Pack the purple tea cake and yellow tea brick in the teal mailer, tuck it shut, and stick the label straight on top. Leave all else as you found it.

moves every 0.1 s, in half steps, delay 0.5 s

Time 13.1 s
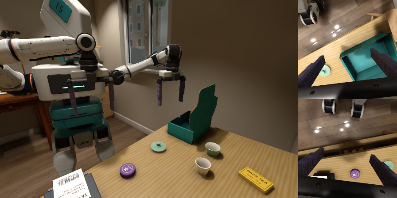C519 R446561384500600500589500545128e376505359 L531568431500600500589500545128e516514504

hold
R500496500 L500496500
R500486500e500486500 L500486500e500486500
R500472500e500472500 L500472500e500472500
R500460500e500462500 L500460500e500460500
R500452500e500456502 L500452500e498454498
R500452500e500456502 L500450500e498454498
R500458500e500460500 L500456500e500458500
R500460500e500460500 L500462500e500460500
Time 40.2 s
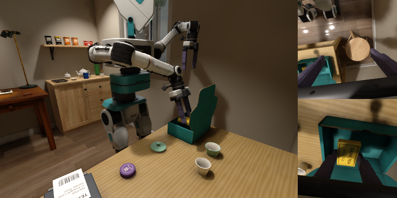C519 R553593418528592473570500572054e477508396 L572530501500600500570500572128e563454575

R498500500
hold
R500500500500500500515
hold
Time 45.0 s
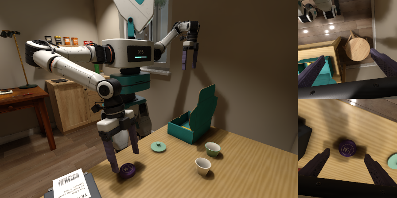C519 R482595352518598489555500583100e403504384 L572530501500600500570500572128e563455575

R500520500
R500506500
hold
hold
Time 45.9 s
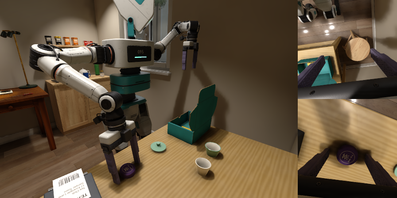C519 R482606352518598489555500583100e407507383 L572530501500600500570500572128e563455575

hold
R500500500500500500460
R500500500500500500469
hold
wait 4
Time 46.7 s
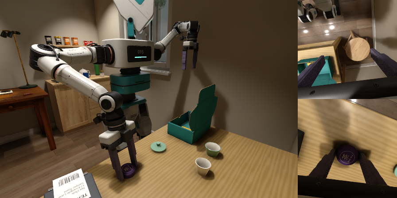C519 R482606352518598489555500583060e407507383 L572530501500600500570500572128e563455575

hold
R500454500e488480502
R500408500e477468508
R503392504e477468508
R508400511
R530420533
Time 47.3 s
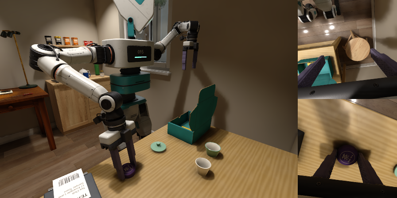C519 R482606352518598489555500583056e407507383 L572530501500600500570500572128e563455575

R553442557
R568458569
R570468573
R573476574e565476488
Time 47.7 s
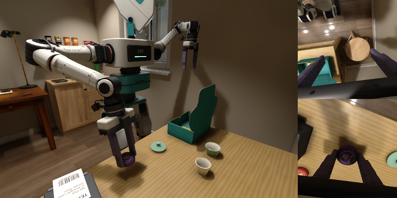C519 R483588353518598488555500583056e402501384 L571530501500600500570500572128e563454575

R573482576
R575484576
R576488573500498500500
R576492573500488500500
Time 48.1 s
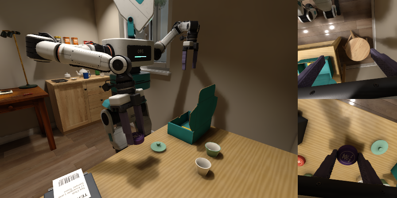C519 R494576365517598488555500583056e411497382 L572530501500600500569500572128e563454575

R577496575502480500500
R576498573502476500500e583490511
R578500573502474500500
R580504573500474498500
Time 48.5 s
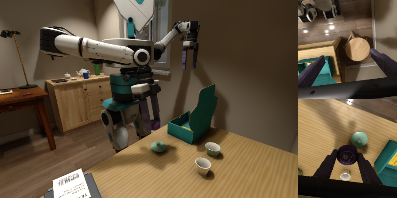C519 R510572381517598488555500583056e428493381 L572530501500600500570500572128e563454575

R578508573500474498500
R578512571500474498500
R580514571502476498500
R580518571500476498500
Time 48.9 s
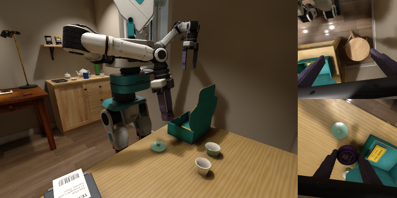C519 R527571397518598491542500591056e447491383 L572530500500600500570500572128e563454575

R578524569500476498500
R577532565500482498500e575520553
R572542558500488498500
R550560540
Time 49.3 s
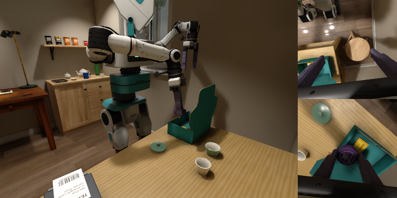C519 R545573413519598495524500597056e466494390 L572530501500600500570500572128e563454575

R526580522
R509586506
R502582500
R500568498
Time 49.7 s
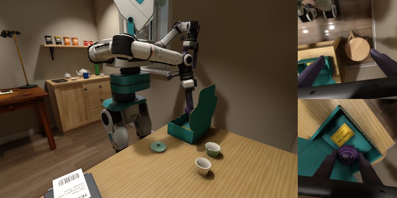C519 R562579428520598498509500600056e483499402 L572530501500600500570500572128e563454575

R500550498
R500528498
hold
hold
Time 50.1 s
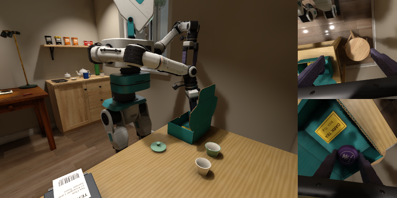C519 R567596433520598499507500600056e487509406 L572530501500600500570500572128e563454575

hold
hold
L503500504
L510498508498500500500
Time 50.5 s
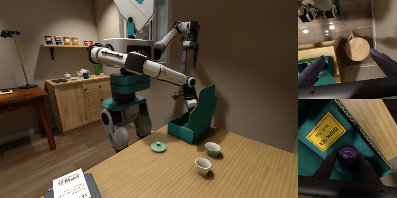C519 R567605433521598498507500600056e488514407 L572530501500600500570500572128e563454575

L517496515498500498500e496508521
L520496523496500499500e491510528
L523498528496500499500e492518536
L527500534494502499500e493526542
L529502537494504501500e492532546
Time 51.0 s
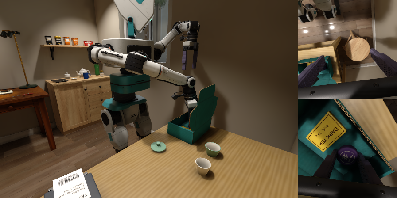C519 R567605433521598498507500600056e488513407 L572530501500600500569500572128e564455576

L528506540492504501500e492540546
L525510538492506501500e495548548
L521516537491510504500e498554543
L518524533491514504500e499560541
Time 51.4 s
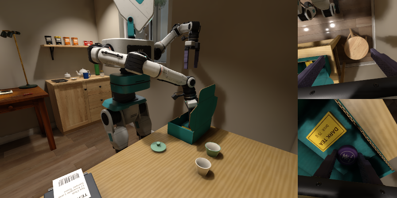C519 R567605433521598499507500600056e487513407 L578529507501600496570503571128e562459584

L515530526491518504500
L507534517491522504500
L501538506491526506500e515574516
L495542495491532506500e521576504
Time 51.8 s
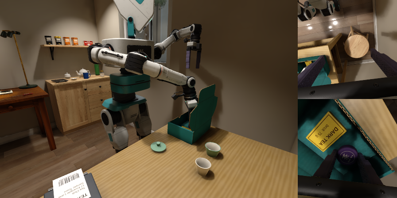C519 R567605433521598498507500600056e487513407 L583531516498599489573510567128e561470594

L491544483491536504500e525574493
L487540474492540501500e533572480
L483536464494544499500e535572469
Re500498498 L482534457493548497500e539562458
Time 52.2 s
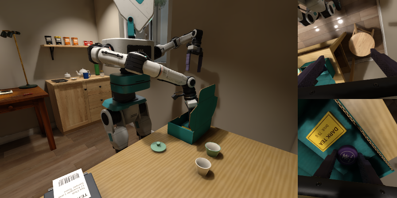C519 R567605433521598498507500600056e488513407 L585539519491598481583518553128e563487600

L481528453495550495500e542550450
L481520451497550492500e541536444
L481518451498550490500e538526440
L483512452500550488500e536512441
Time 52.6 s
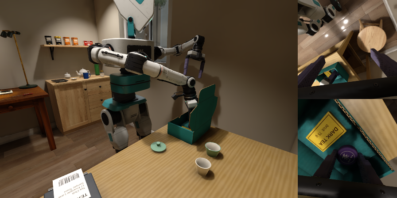C519 R567605433521598498507500600056e488513407 L582547514483596478594522524128e570502597

L486506456501548486500e533502437
L489502461503544485500e529496438
L492502465505542485500e526490440
L495498470505538485500e521488447
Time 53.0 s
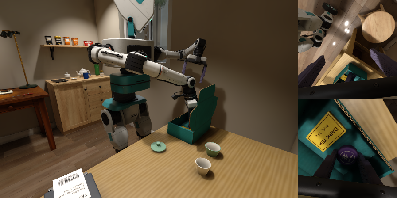C519 R567605433521598498507500600056e488513407 L578553503480597483598517486128e578511585

L495496474505532485500e516482454
L498496480505528485500e513482459
L499496484506524487500e510482466
L502496487504518491500e507486472
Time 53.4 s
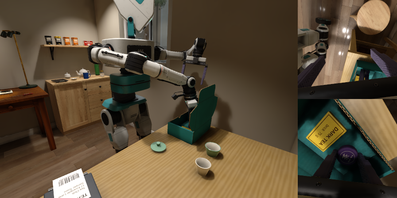C519 R567605433521598498507500600056e488513407 L576554494487599492588508453128e585511571

R500498500 L502494491503512493500e503488485
L501498496501508496500
hold
hold
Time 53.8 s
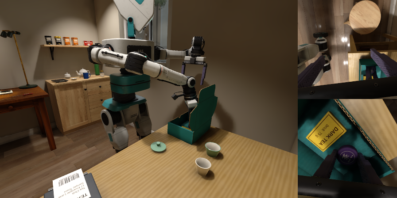C519 R567605433520598498507500600056e487514407 L575553490497600499576502435128e588507562

L500498500
hold
hold
hold
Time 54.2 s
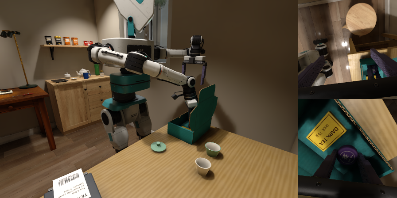C519 R567605433521598498507500600056e488513407 L576552488500600500571500430128e589505559

R500500500500500500516 L500500500500500500460
L500500500500500500460
L500500500500500500460
hold
L500500500500500500460
L500500500500500500460
L500500500500500500460
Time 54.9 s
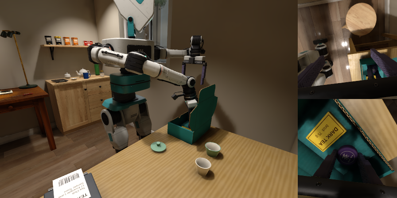C519 R567605433521598498507500600056e488513407 L575552488500600500572500430128e589505559

L500500500500500500460
L500500500500500500460
L500500500500500500466
hold
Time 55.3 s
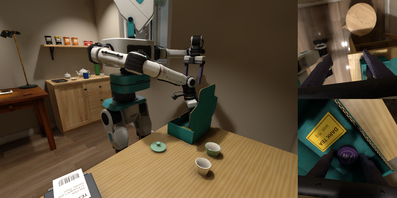C519 R567605433521598498507500600072e488513407 L575552488500600500572500430088e589505559

hold
hold
hold
R500484500 L505502485
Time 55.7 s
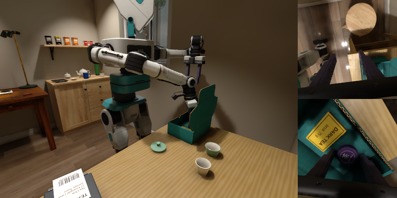C519 R567605433521598498507500600072e488513407 L575552488500600500572500430048e589505559

R500440500 L521504449
R500406498502502500500 L532506419e511492427
R499402496502506500500 L536506406
R495414497504514499500 L538504406
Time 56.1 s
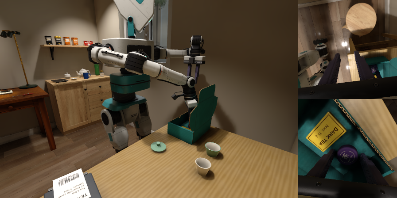C519 R567605433521598498507500600072e488513407 L575552488500600500572500430039e589505559

R491432496510524500500 L538506408
R488448490512532500500 L538506406
R485454486514534499500 L537506404
R483454487514534499500 L538506406
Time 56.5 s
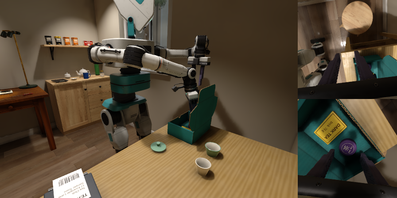C519 R567589432521598499509499600072e486504404 L581553473500600501572501430039e590505545

R481456483514536499500 L538506406e470474412
R478460482513536502500 L532504421
R476462478513534502500 L518500456
R475464476514534501500
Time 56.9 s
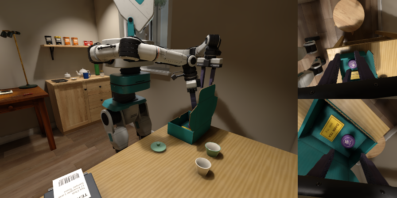C519 R564575431522597502530491595072e481498400 L590554453499600501572501430039e588504526

R473464476514534501500
R473466474514534501500
R471470473514534501500
R471472473515534503500e462484483
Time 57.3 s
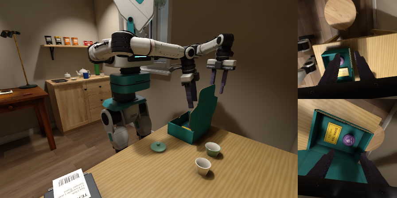C519 R560566426523597506555482582072e474494395 L596555438499600501572501430039e582501510

R470472471513534504500
R470474471513534504500
R468476469515534503500
R470478467515534503500
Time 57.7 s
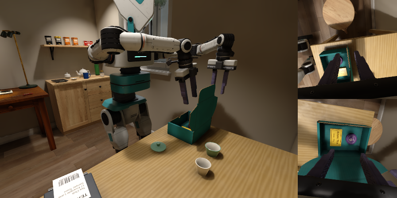C519 R554559421525596510574474562072e466491390 L596555438500600500572500430039e582501510

R470480467515532505500
R470480467515532505500
R469482465515534505500
R469486463515534505500
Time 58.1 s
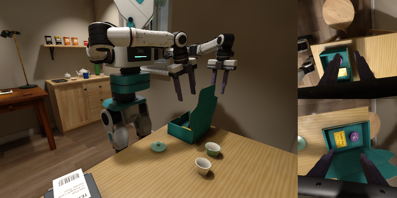C519 R547553414526596514588471538072e457489387 L596555438500600500572500430039e582501510

R470490461515534505500
R472494458513534506500
R476498458514532508500
R480504457516532507500
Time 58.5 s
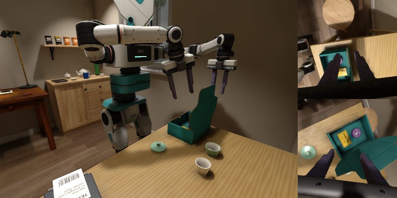C519 R540549407526595518595471511072e448488384 L596555438500600500572500430039e582501511

R488512455516534507500e485506497
R498520454516534507500e498504498
R509524460516532507500
R518530466514532508500
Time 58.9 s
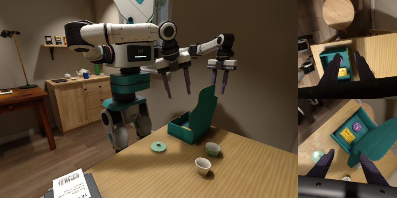C519 R534547398527594521596476483072e441489382 L596555438500600500572500430039e582501510

R525532471514532508500
R528532475516532507500
R531532478516534509500
R527528483512528508500
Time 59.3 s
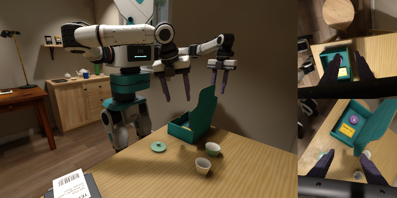C519 R533551388528592526589485457072e440491381 L596555438500600500572500430039e582500511

R517514491505514503500
hold
hold
R500500500500500500500
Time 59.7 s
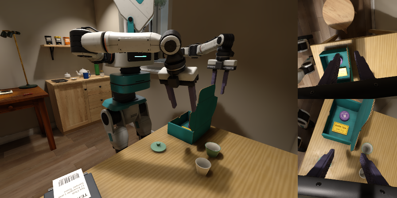C519 R539558383529591530576497435072e447495382 L596555438500600500572500430039e582500511

hold
hold
R508526509500500500460 L500522498500498500493
R517552515 L502544498
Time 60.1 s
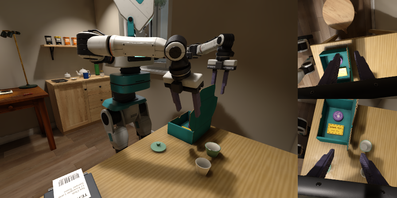C519 R541560381529591530572500431072e450496383 L596555438500600500572500430039e582500511

R520560519 L502552500
R515548516 L502542500
R508528511 L500522500
hold
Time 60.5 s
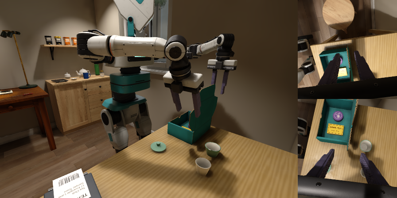C519 R542562382529591530572500430072e450497383 L596557438500600500572500431039e582501510

hold
hold
hold
L500500500
